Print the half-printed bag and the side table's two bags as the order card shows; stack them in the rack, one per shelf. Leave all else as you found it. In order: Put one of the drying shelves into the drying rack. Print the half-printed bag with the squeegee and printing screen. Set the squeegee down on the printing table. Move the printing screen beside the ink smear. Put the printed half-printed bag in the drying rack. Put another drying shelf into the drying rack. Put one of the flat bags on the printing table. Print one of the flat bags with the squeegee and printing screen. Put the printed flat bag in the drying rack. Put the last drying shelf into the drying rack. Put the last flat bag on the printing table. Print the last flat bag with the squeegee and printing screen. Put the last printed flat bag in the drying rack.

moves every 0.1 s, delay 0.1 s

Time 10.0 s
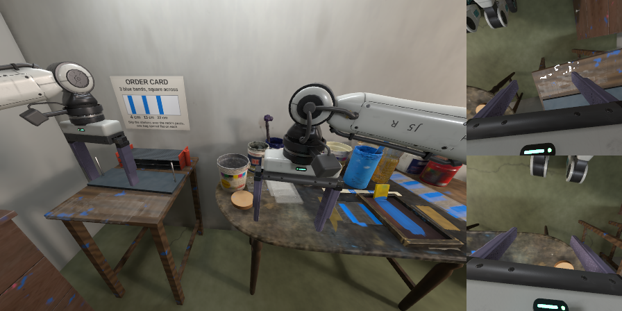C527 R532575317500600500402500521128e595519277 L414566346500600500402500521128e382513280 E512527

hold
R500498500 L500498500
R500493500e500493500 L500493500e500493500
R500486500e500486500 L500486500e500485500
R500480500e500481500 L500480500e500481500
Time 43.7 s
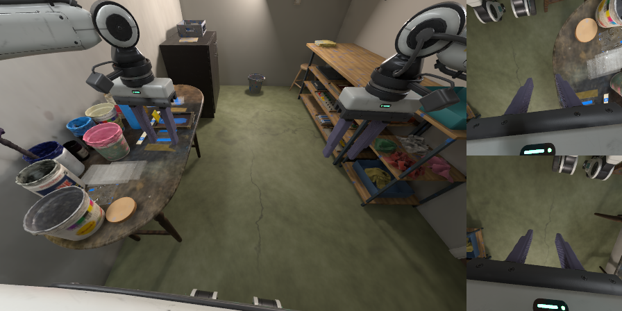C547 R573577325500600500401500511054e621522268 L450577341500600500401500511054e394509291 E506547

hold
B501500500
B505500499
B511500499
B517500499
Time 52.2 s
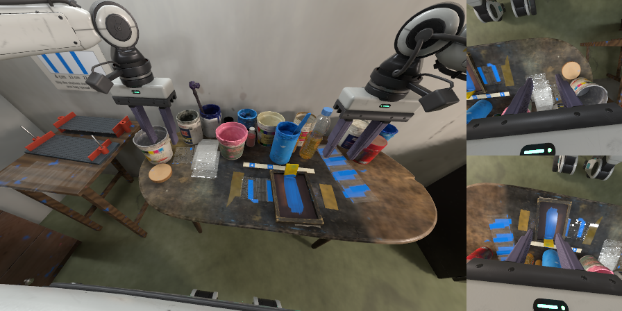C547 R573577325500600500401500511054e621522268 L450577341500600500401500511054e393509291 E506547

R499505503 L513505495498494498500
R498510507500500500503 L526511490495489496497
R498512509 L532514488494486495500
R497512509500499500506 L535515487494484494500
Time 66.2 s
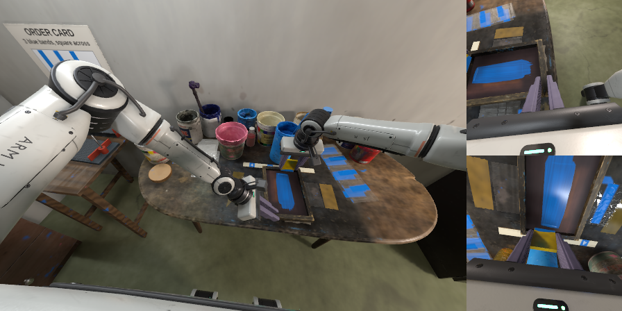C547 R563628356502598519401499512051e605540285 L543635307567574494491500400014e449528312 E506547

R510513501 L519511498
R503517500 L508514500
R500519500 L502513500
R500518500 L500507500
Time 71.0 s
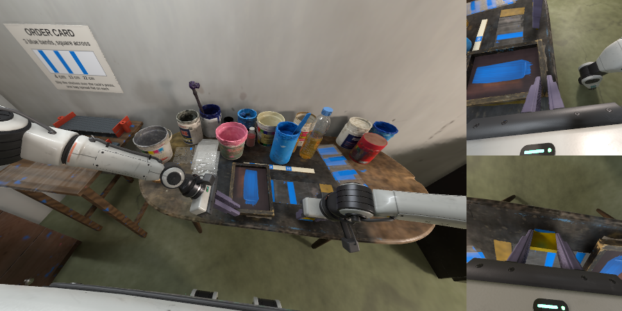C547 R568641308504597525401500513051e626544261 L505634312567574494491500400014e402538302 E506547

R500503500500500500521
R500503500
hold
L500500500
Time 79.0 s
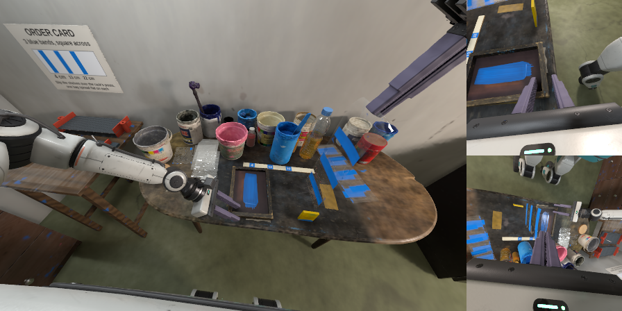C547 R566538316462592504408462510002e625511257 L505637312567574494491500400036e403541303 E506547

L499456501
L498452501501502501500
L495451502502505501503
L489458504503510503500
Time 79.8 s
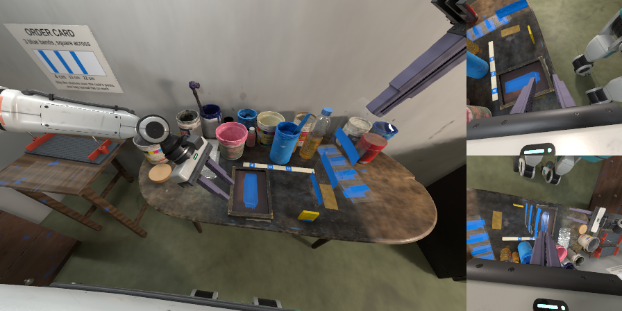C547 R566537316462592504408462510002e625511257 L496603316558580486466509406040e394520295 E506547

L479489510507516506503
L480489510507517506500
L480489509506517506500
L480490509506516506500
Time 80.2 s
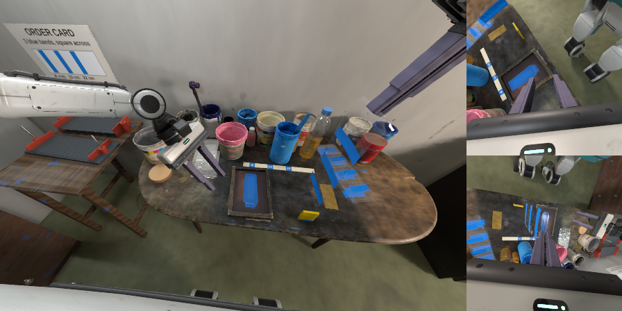C547 R566537316462592504408462510002e625511257 L487598320546587482442514420043e394518295 E506547

L480489510507516506504
L480489510507516506500
L480489510507516506500
L480489511507516506500e504489500
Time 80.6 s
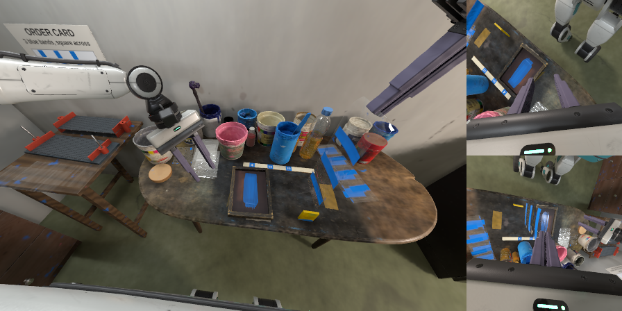C547 R566537316462592504408462510002e625511257 L479593324535592481425516436047e395516295 E506547

L480488511507516506504
L480488510506516506500
L479488511506516506500
L480489511507516506500
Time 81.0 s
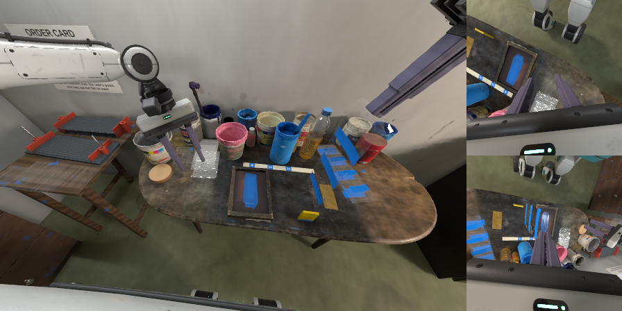C547 R566538316462592504408462510002e625512257 L470588329523596483410514458051e396513295 E506547

L480489512507516506504
L480488512507516506500
L480488511507516506500
L480488512507516506500e499491495
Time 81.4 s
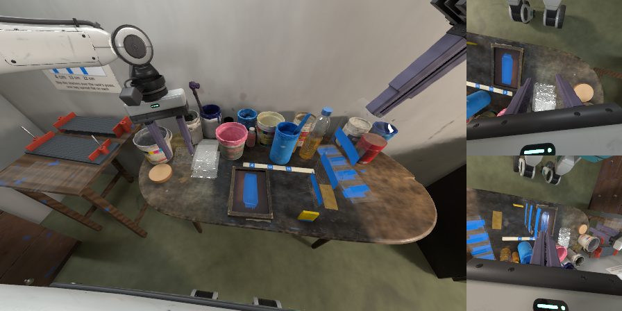C547 R566538316462592504408462510002e625511257 L461583334511599490402509483055e396510294 E506547

L480488512507516505503e499491495
L482489511506514505500
L485490509505512505500
L491494505503507503500
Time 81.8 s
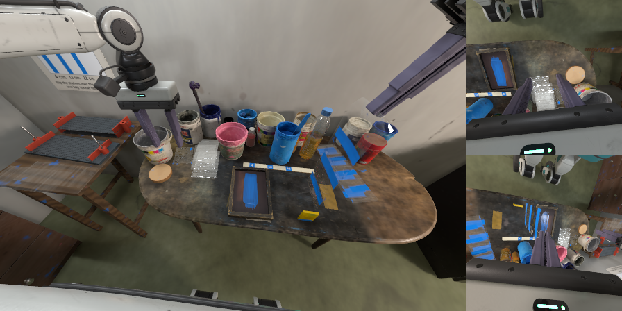C547 R566538316462592504408462510002e625511257 L452577340501600499400501509058e395507291 E506547

hold
hold
hold
B500500499
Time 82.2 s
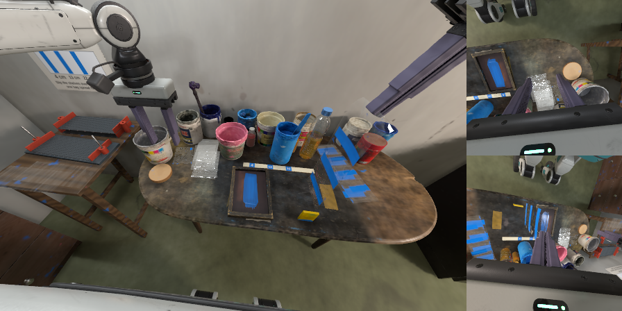C547 R566538316462592504408462510002e625511257 L451577340500600500401500511058e394507291 E506547

B500500495
B500500488
R500500500500500501500 B500500482
B500500476
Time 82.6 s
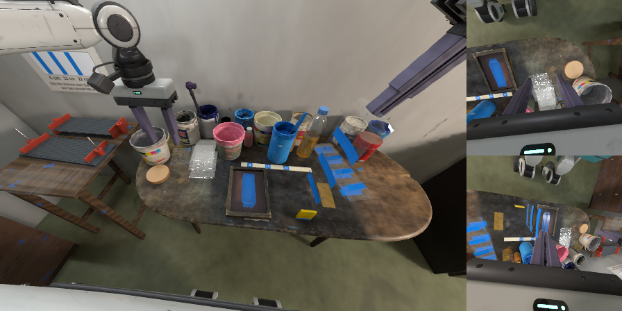C547 R566538316462592504408462510002e625511258 L451577340500600500401500511058e394507290 E506547

R501500500 L501500501 B500500470
B500500463
B500500458
B500500453
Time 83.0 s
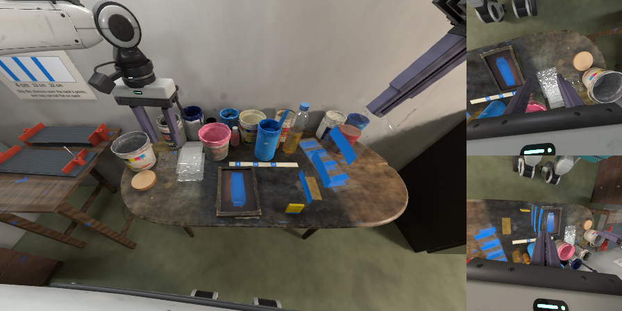C547 R566538316461592504408461510002e625512259 L452577340500600500401500511058e393507289 E506547

B500500448
R500500499 L501500500500501500500 B500500443
R501500499 B500500439
R501500500500501500500 B500500435
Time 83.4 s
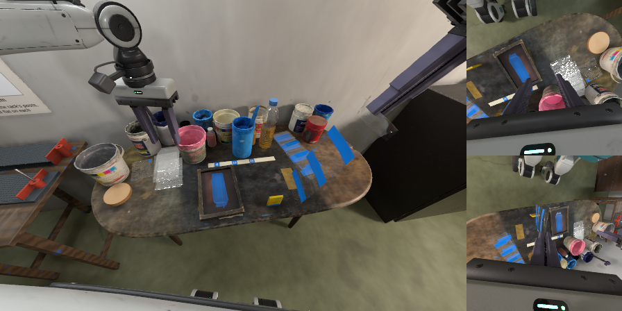C547 R566538316461592504409461510002e625512260 L452577340500600500401500511058e393507289 E506547

B500500431
B500500428
B500500425
R500500499 B500500423
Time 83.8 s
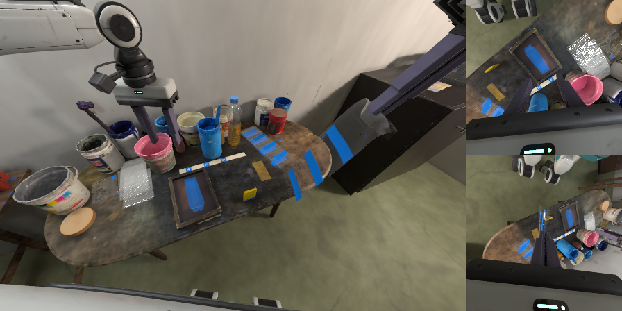C547 R566538316461592504409461511002e624512260 L452577340500600499401500511058e393507288 E506547

B500500421
B500500419
B500500418
B500500417
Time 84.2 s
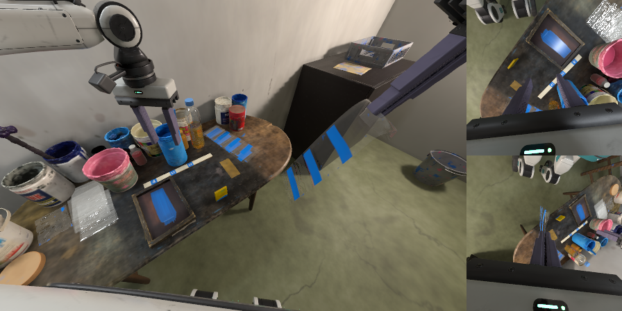C547 R566538316461592504409461511002e626512256 L452577340500600499401500511058e395507291 E506547

B500500417
B500500417
B500500418
B500500420
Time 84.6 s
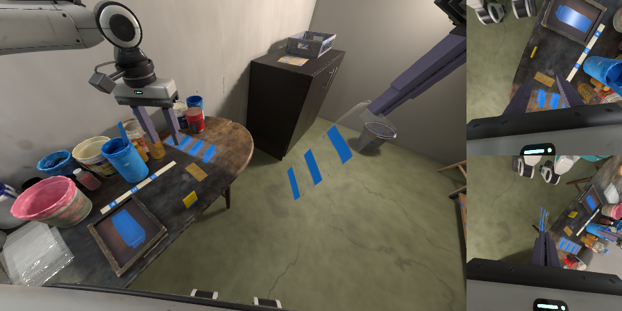C547 R566538316461592504409461510002e626512256 L452577340500600499401500511058e395507291 E506547

B500500421
B500500423
B500500426
B500500429
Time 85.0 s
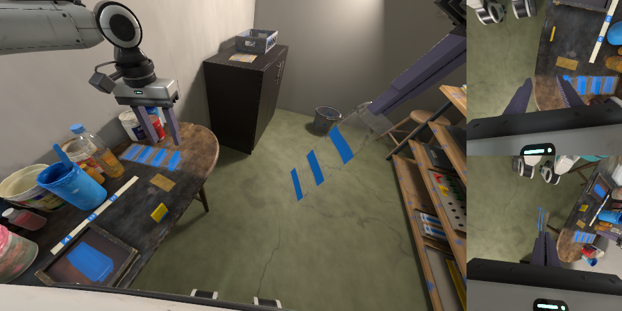C547 R566538316461592504409461510002e626512256 L452577340500600499401500511058e395507291 E506547

B500500433
B500500437
B500500440
B500500445
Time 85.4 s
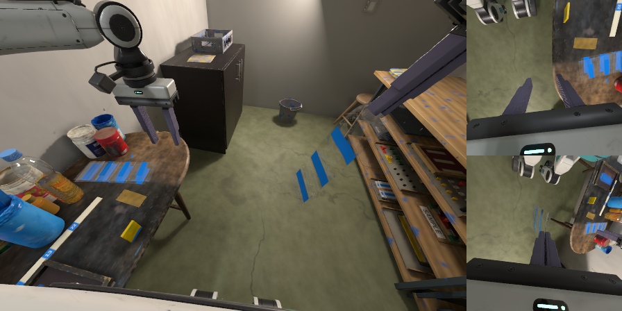C547 R566538316461592504409461510002e625512259 L452577340500600499401500511058e393506289 E506547

B500500450
B500500455
R499500501 B500500460
B500500466
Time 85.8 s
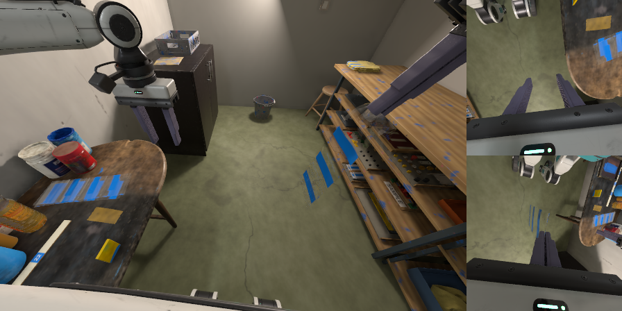C547 R566538316461592504409461510002e625512258 L452577340500600500401500511058e394506290 E506547

L499500500 B500500472
B500500478
B500500484
R499500500 L499500499 B500500490
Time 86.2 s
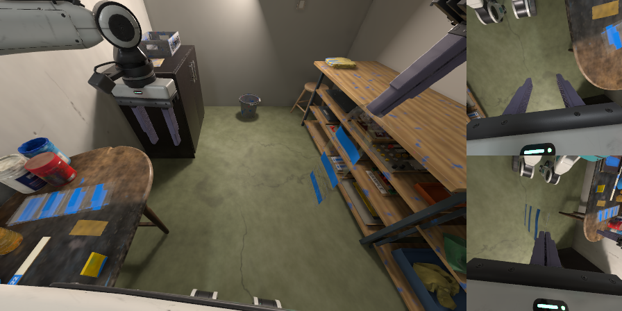C547 R566538316461592504409461510002e625512257 L452577340500600500401500511058e394507291 E506547

L499500500500499500500
hold
L500500500
hold
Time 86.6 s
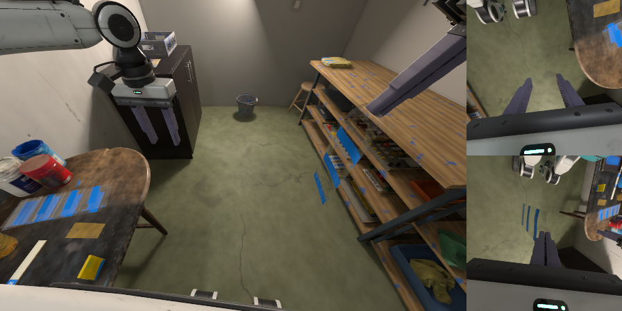C547 R566538316461592504409461510002e626512257 L451577340500600500401500511058e395507291 E506547

hold
hold
hold
B498500500
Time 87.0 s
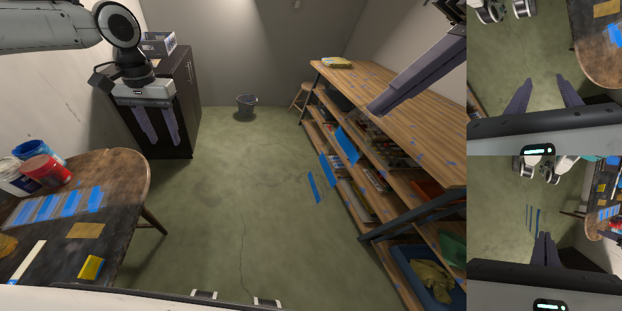C547 R566538316461592504409461510002e625512257 L451577340500600500401500511058e395507291 E506547

B494500500
B487500500
B481500499
B475500499
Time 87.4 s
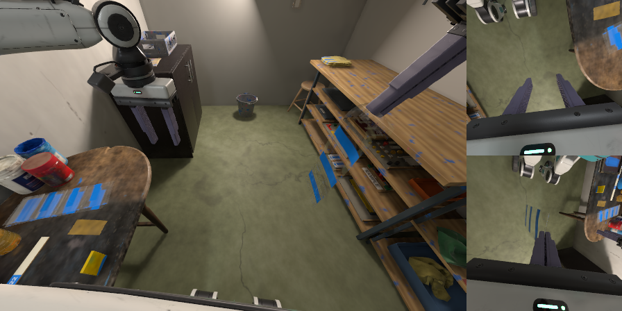C547 R566538316461592504409461511002e626512258 L451577340500600499401500511058e395506292 E506547

B470500499
B465500499
B460500499
B454500499
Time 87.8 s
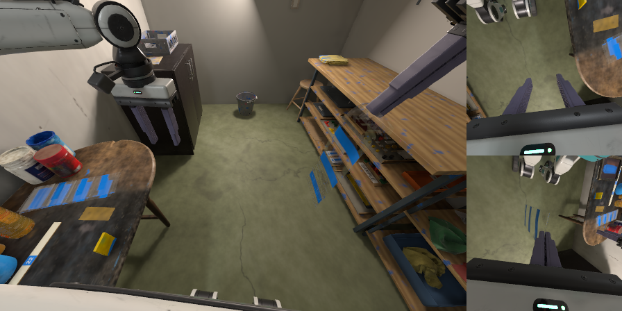C547 R566538316461592504409461510002e626512259 L451577340500600499401500511058e395507293 E506547

B450500499
B446500498
B442500498
B439500498
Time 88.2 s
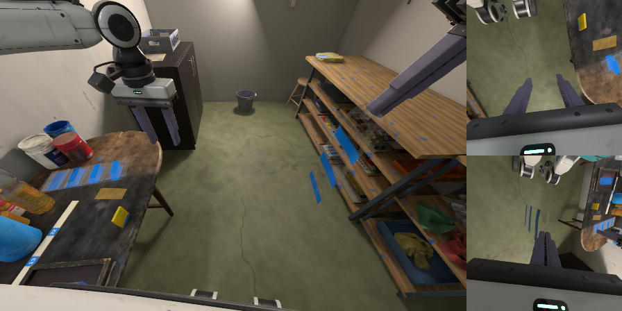C547 R566538316461592504409461511002e626512260 L451577340500600499401500511058e395507294 E506547

B436500498
B434500498
B432500498
B430500498
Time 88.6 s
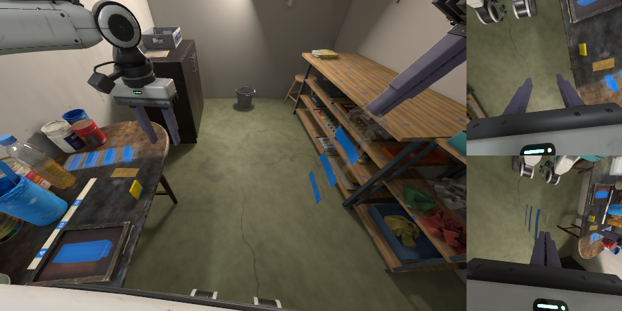C547 R566538316461592504409461510002e626512260 L451577340500600500401500511058e395507295 E506547

B429500498
B428500498
B428501498
B429501498
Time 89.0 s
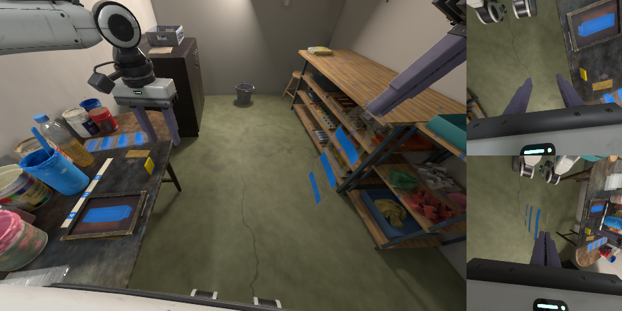C547 R566538316461592504409461510002e626512261 L451577340500600500401500511058e395507295 E506547

B430500498
B431500498
B432500498
B435500499
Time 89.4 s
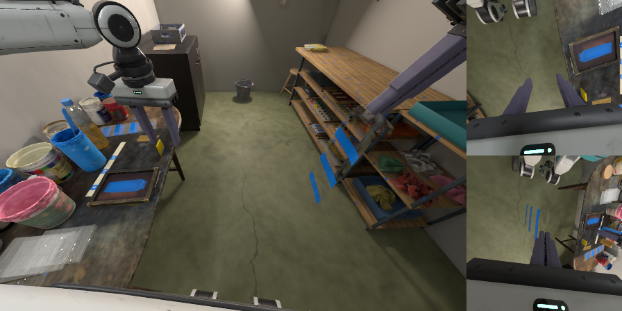C547 R566538316461592504409461510002e625512257 L451577340500600500401500511058e395507291 E506547

B438500499
B442500498
B445500498
B449500498
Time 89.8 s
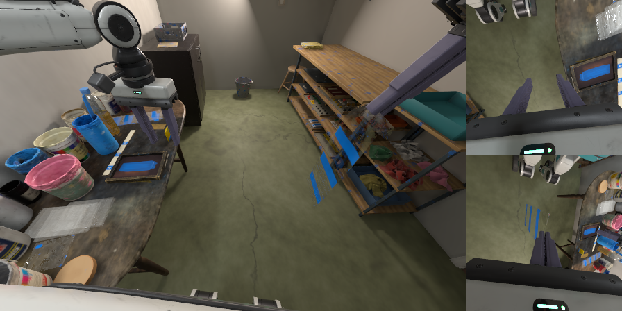C547 R566538316461592504409461510002e626512260 L451577340500600500401500511058e395507294 E506547

B453500499
B458500499
B463500499
B469500499
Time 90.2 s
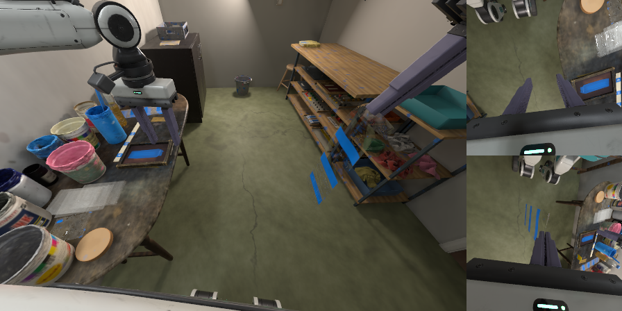C547 R566538316461592504409461510002e626512259 L451577340500600500401500511058e395507293 E506547

B474500499
B479500499
B485500500
B491500500
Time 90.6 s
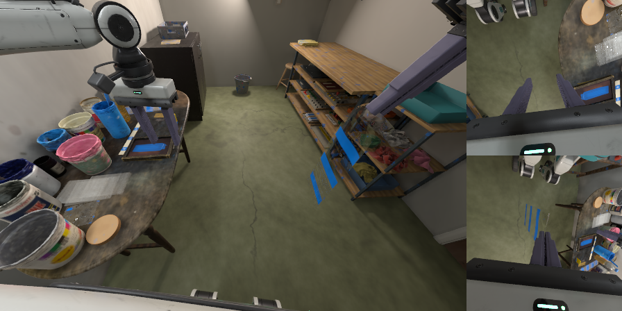C547 R566538316461592504409461510002e626512258 L451577340500600500401500511058e395507292 E506547

hold
B500500504
B501500510
B500500516
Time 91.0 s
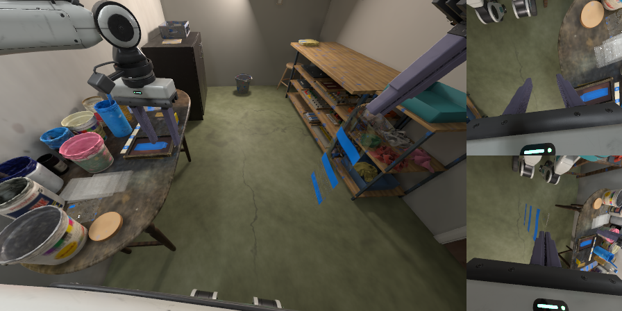C547 R566538316461592504409461510002e625512257 L451577340500600500401500511058e394507291 E506547

B500500522
R499500500 B500500528
L499500500 B500500534
B499500540
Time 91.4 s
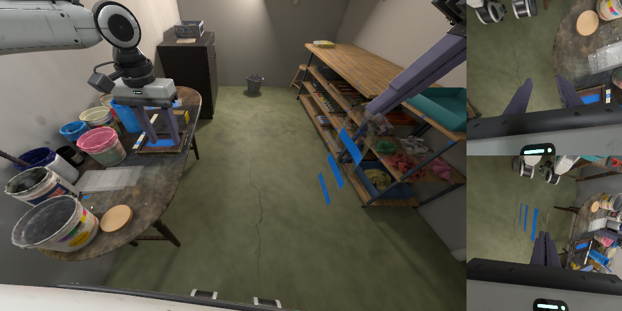C547 R566538316461592504409461510002e626512255 L451577340500600500401500511058e396507292 E506547

B499500545
B500500550
B500500555
B500500559
